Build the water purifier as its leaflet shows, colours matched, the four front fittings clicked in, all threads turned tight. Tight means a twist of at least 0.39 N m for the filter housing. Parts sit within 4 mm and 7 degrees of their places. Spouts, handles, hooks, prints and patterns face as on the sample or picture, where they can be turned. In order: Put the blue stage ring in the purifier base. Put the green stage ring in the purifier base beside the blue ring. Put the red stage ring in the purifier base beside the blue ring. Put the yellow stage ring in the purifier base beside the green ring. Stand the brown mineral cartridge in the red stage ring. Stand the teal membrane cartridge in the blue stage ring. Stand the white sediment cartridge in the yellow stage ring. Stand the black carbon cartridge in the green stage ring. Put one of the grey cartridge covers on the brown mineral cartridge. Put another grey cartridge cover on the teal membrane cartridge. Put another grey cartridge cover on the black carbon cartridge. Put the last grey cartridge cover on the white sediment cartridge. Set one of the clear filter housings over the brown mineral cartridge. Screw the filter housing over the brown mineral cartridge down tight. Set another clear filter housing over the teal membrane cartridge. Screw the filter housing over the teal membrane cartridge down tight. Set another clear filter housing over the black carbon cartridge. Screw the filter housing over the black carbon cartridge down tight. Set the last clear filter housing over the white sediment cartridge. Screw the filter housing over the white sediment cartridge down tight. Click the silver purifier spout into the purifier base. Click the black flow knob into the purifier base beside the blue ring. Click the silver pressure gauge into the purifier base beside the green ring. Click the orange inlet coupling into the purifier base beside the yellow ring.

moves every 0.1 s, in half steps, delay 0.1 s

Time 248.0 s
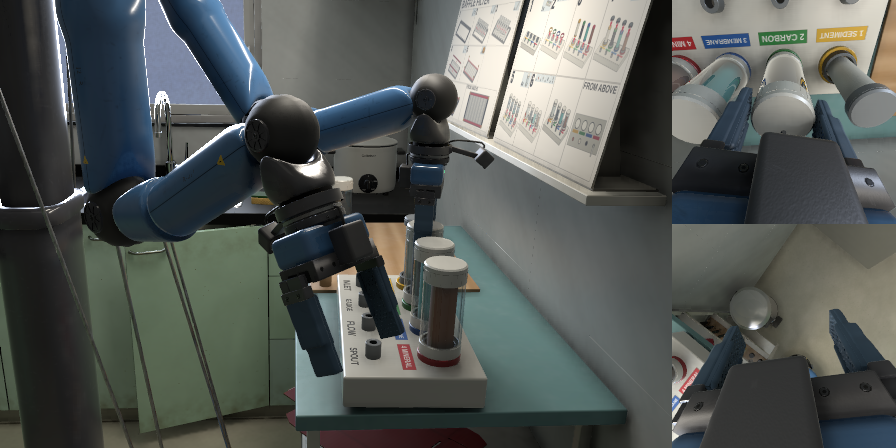C516 R507575385537588470437500422094e428557447 L537580492500600500517500599067e468539530

L500498500500408500500
L500498500500400500500
L500500500500400500500
L500500500500398500500
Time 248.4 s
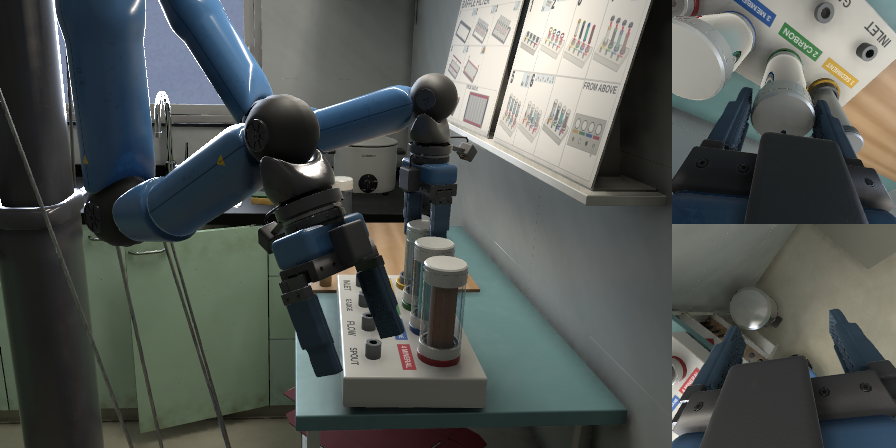C516 R507575385537588470437500422094e428557447 L537580492500600500450500586067e468539530

L500500500500398500500
L500500500500398500500
L498500500500398500500
L498498500500398500500
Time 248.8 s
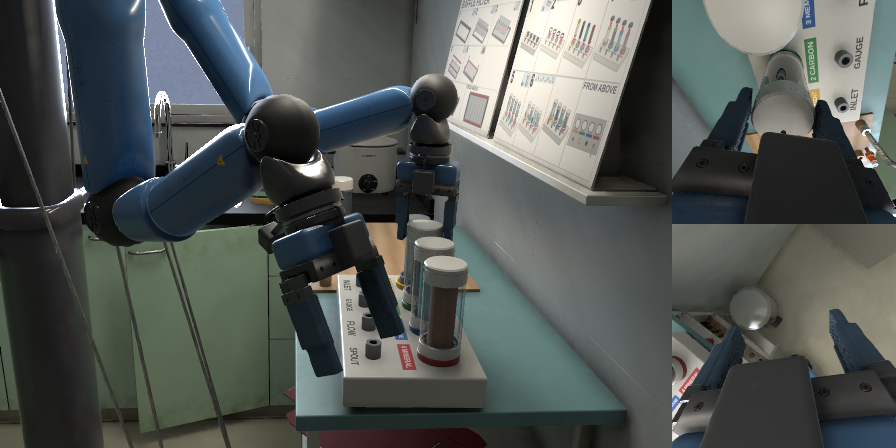C516 R507575385537588470437500422094e428557447 L537580492500600500403500526067e468539529

L500498500500398502500
L500500500500398502500
L500500502500400500500
L500500502500398500500
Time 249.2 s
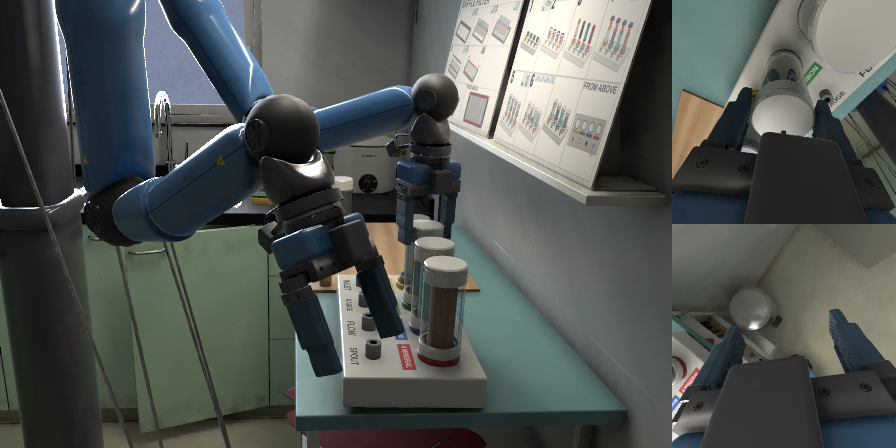C516 R507575385537588470437500422094e428557447 L537580492500600500413500450067e468538529

L500500500500398500500
L500498500500398500500
L500498500500398500500
L500500500500398500500
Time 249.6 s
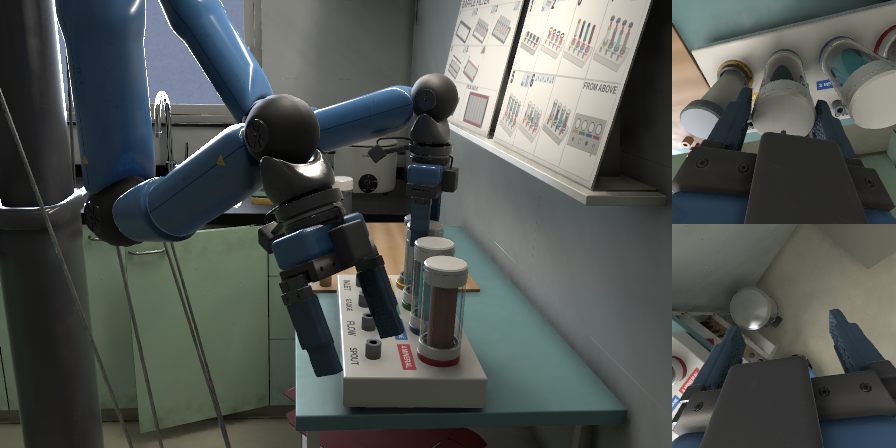C516 R507575385537588470437500422094e428557447 L537580493500600500474500404067e468539529

L498500500500398500500
L498500500500398500500
L500500500500398500500
L500500500500398500500
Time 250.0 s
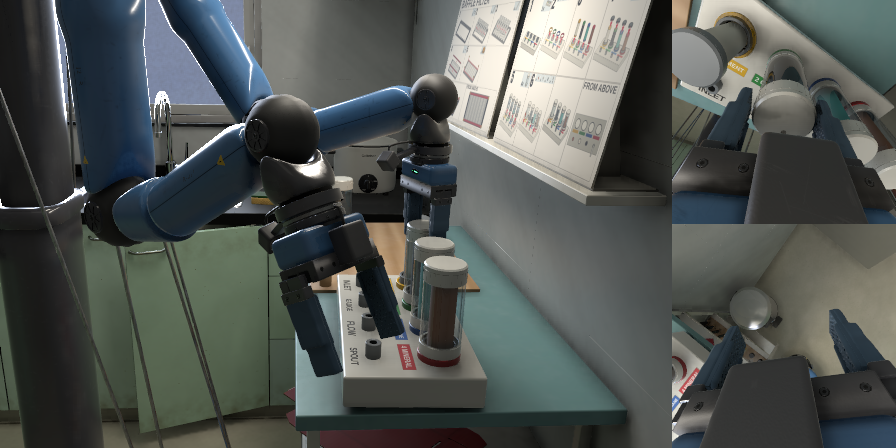C516 R507575385537588470437500422094e428557447 L537580493500600500550500413067e468539529

L500498500500400500500
L500498500500400500500
L500498500500398500500
L500500500500398500500
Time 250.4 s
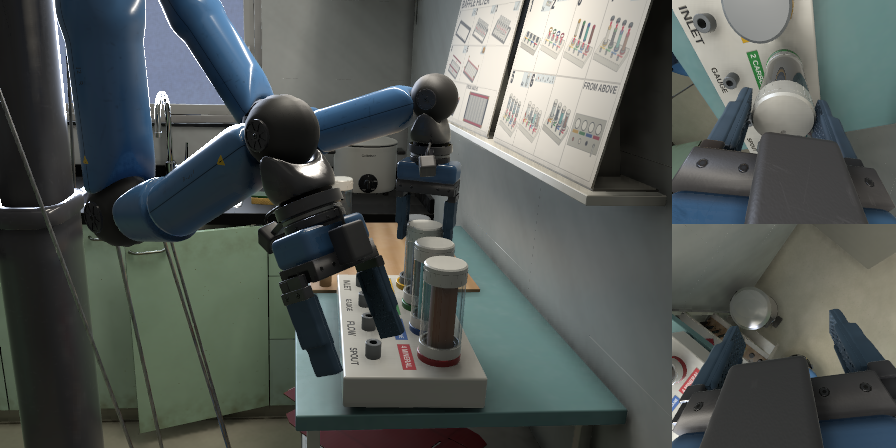C516 R507575385537588470437500422094e428557447 L537580492500600500596500473067e468538529

L500500500500398500500
L500500500500398500500
L498500500500402500483
L498500500500420500500
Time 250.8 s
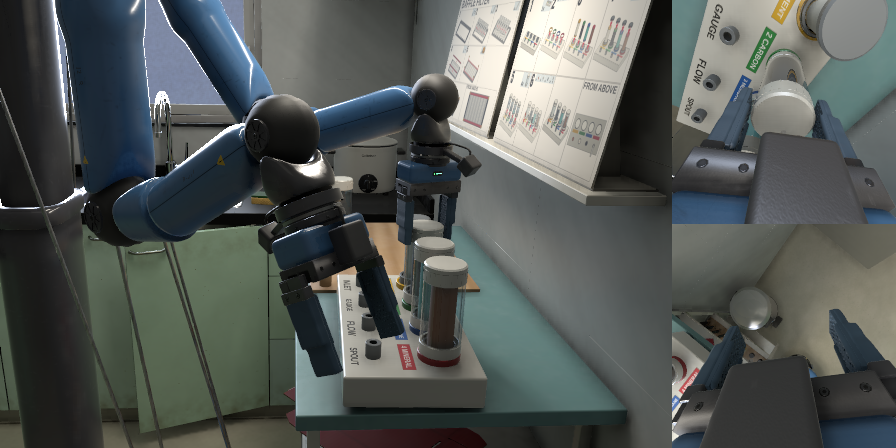C516 R507575385537588470437500422094e428557447 L537580492500600500588500548067e468538529

L500498500500442500500
L500498500500470500500
L500500500500490500500
hold
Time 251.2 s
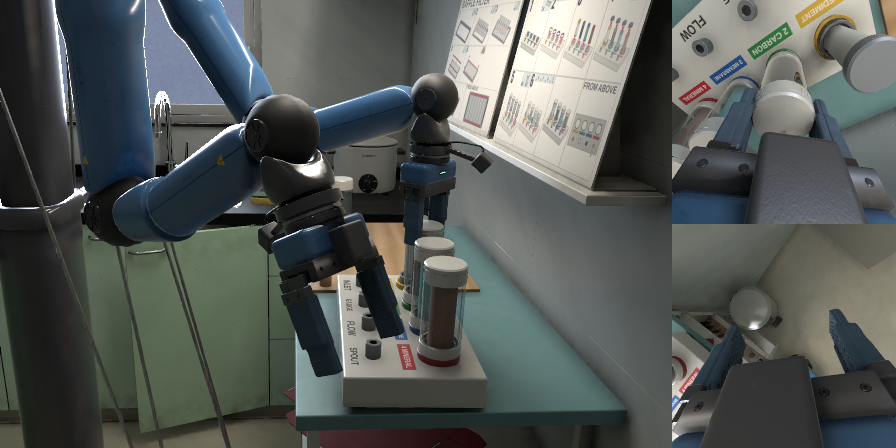C516 R507575385537588470437500422094e428557447 L537580492500600500565500576060e468538529

hold
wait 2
L500500500500524500500
L500500500500550500500
L500500500500576500500
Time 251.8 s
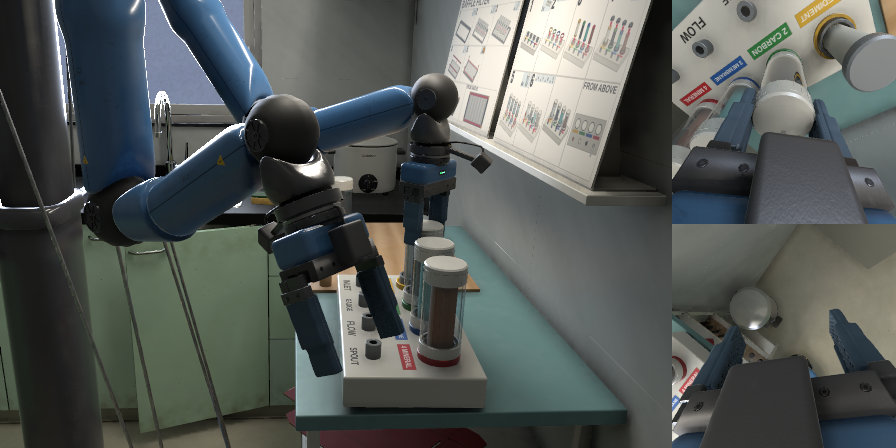C516 R507575385537588470437500422094e428557447 L537580492500600500570500572060e468538529

L500500500500596500500
L500500500500606500500
L500500500500608500500
L498500500500608500500
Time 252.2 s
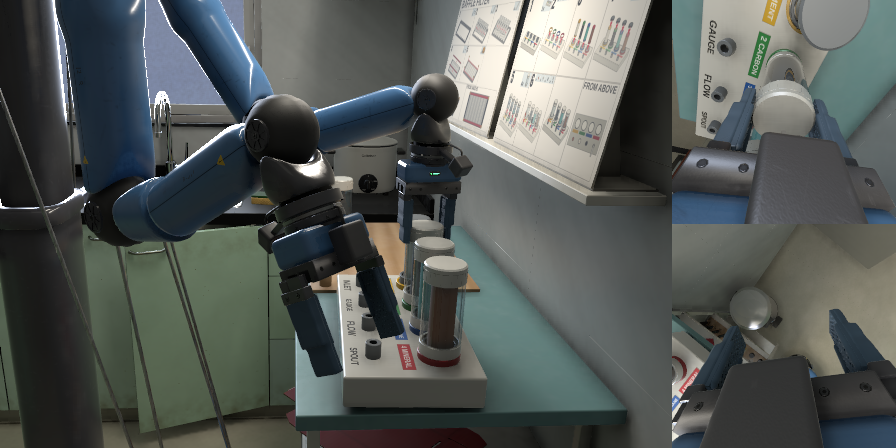C516 R507575385537588470437500422094e428557447 L537580492500600500599500511060e468538529

L498500500500608500500
L498500500500608500500
L498500500500608500500
L498500500500608500500
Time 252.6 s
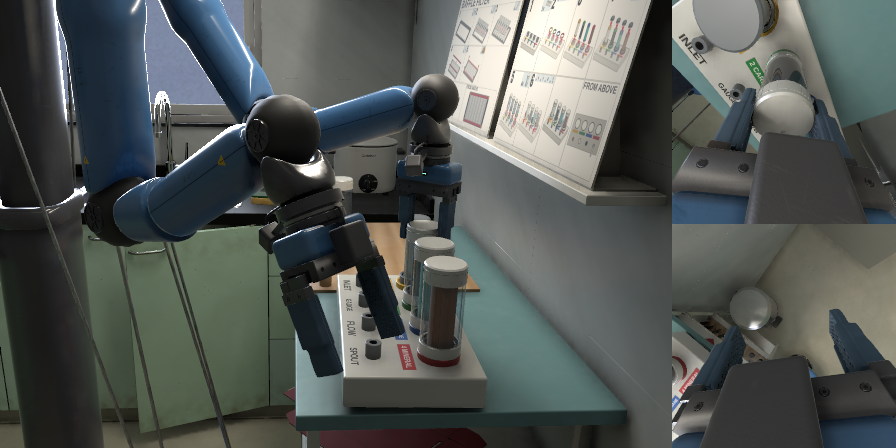C516 R507575385537588470437500422094e428557447 L537580492500600500576500434060e468538529

L498500500500608500500
L498500500500606500500
L498500500500606500500
L498500500500608500500
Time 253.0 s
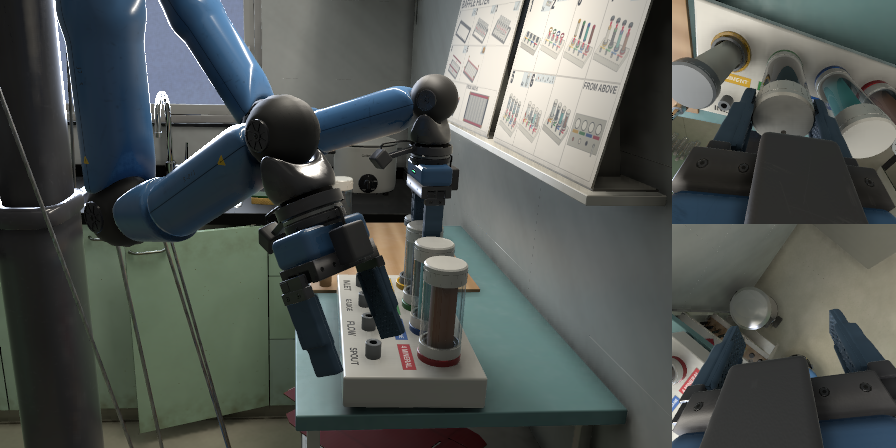C516 R507575385537588470437500422094e428557447 L537580492500600500503500400060e468539529

L498500500500608500500
L498500500500608500500
L498500502500608500500
L498500502500608500500
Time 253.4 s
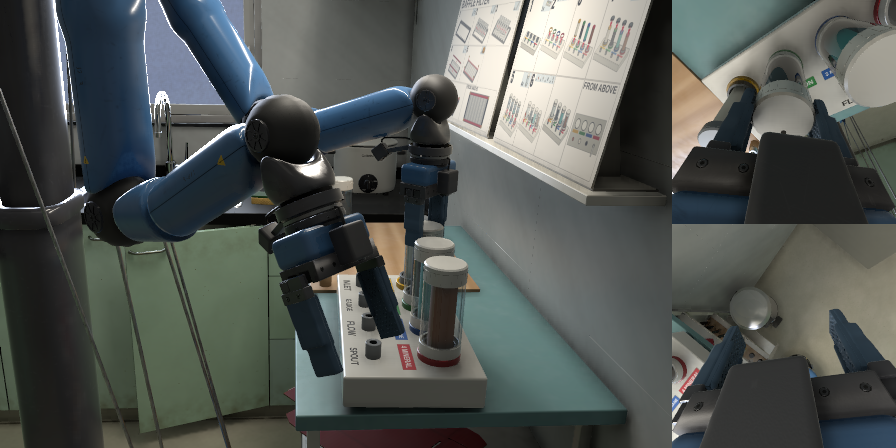C516 R507575385537588470437500422094e428557447 L537581492500600500429500430060e468539529

L498500502500604500500
L498500502500584500500
L498500502500562500500
L498500502500542500500
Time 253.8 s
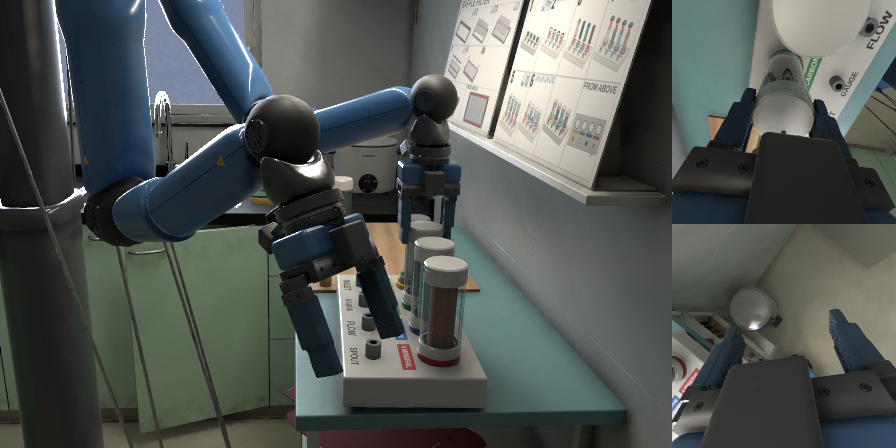C516 R507575385537588470437500422094e428557447 L537581492500600500400500498060e468539530

L498500502500528500500
L498500502500524500500
L498500502500526500500
L500500502500500500500
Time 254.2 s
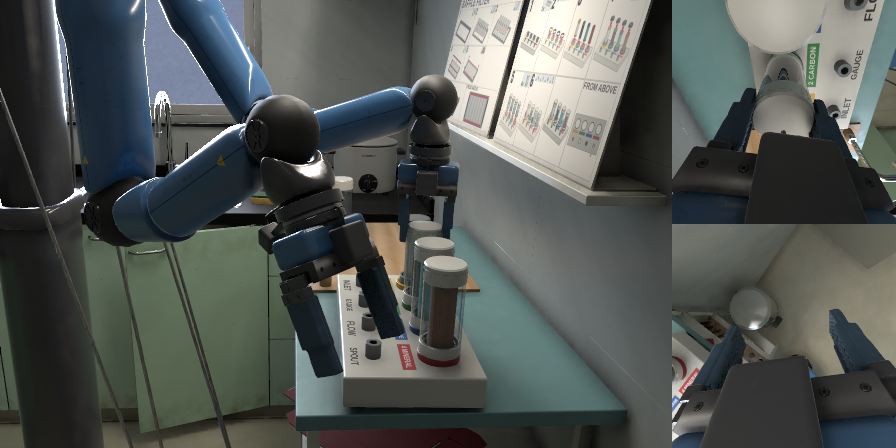C516 R507575385537588470437500422094e428557447 L537581492500600500402500522060e468539530

hold
hold
hold
hold
L498498502500494500500
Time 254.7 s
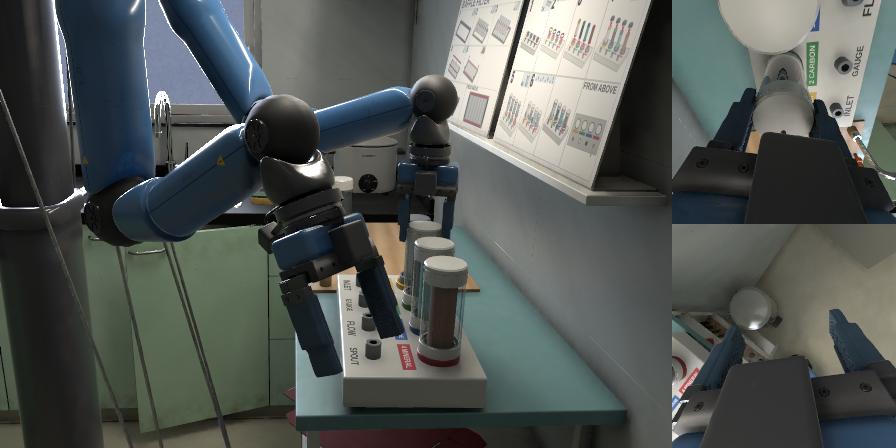C516 R507575385537588470437500422094e428557447 L537581492500600500403500525060e468539530

L498498502500500500500
L500498502500506500500
hold
hold
L500498502500506500500
